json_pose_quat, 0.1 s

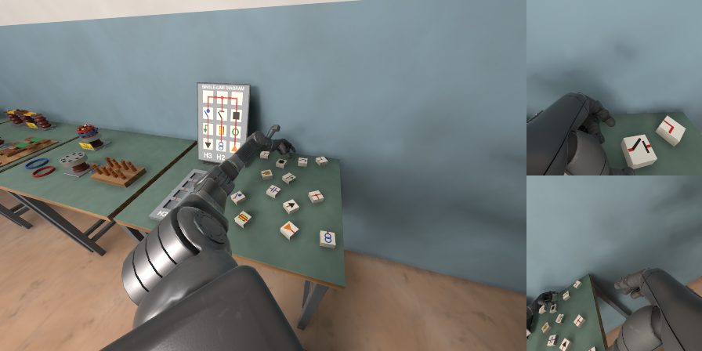R 461 -61 373, -22 87 -45, 97 14 -20, 96, tips 15 -12 123, 21 106 124, 4 106 125, -13 107 122, -28 104 102. L 571 623 54, 53 -55 -64, -72 -69 0, 39, tips 15 -9 124, 15 -84 125, 6 -44 74, -10 -40 66, -22 -39 60. Base. Head 57 39. Camera 58 74 545, 40 65 -65, 84 -54 -3
{"right": {"position": [0.461, -0.061, 0.373], "rotation": [0.447, -0.597, -0.608, -0.273], "gripper": 0.096, "thumb": [0.015, -0.012, 0.123], "index": [0.021, 0.106, 0.124], "middle": [0.004, 0.106, 0.125], "ring": [-0.013, 0.107, 0.122], "little": [-0.028, 0.104, 0.102]}, "left": {"position": [0.571, 0.623, 0.054], "rotation": [0.167, 0.835, -0.354, 0.388], "gripper": 0.039, "thumb": [0.015, -0.009, 0.124], "index": [0.015, -0.084, 0.125], "middle": [0.006, -0.044, 0.074], "ring": [-0.010, -0.040, 0.066], "little": [-0.022, -0.039, 0.060]}, "base": [0.000, 0.000, 0.000], "head": [0.999, 0.679]}

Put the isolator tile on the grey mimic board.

{"right": {"rotation": [0.446, -0.597, -0.608, -0.273]}, "left": {"position": [0.584, 0.610, 0.048], "gripper": 0.040}, "head": [0.997, 0.679]}
